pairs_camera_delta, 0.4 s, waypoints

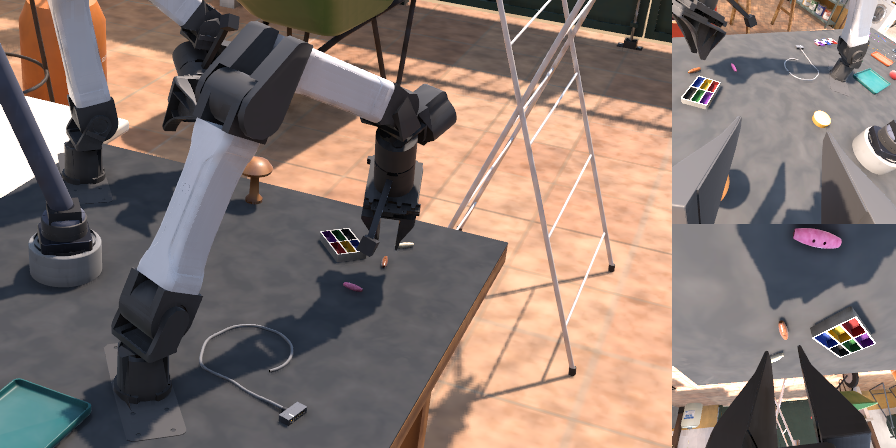R 74 26 1632, 0 56 83, -99 -14 9, 26. L -173 -171 1713, 29 73 -62, -90 1 -43, 75. Camera 820, 7 -88 -46

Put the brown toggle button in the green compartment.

R: position x=-1 y=+22 z=+30 rotation rx=+0.0 ry=+0.4 rz=-0.2
